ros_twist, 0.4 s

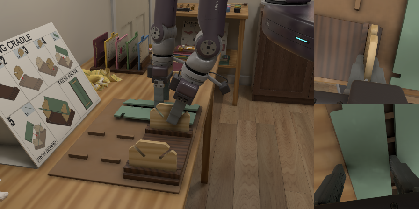R 390 -289 29, 3 5 -100, 37 93 6, 77. L 392 -89 66, 34 -13 -93, -37 -93 0, 12. Base. Camera 567 754 487, -14 -90 -41, -99 15 0

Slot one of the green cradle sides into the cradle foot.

right_twist: {linear: {x: 0.002, y: 0.001, z: -0.019}, angular: {x: 0.00, y: 0.00, z: 0.00}}
right_gripper: {position: 0.077}
left_twist: {linear: {x: 0.003, y: -0.001, z: -0.014}, angular: {x: 0.03, y: 0.03, z: 0.00}}
left_gripper: {position: 0.000}
cmd_vel: {linear: {x: 0.000, y: 0.000}, angular: {z: 0.000}}
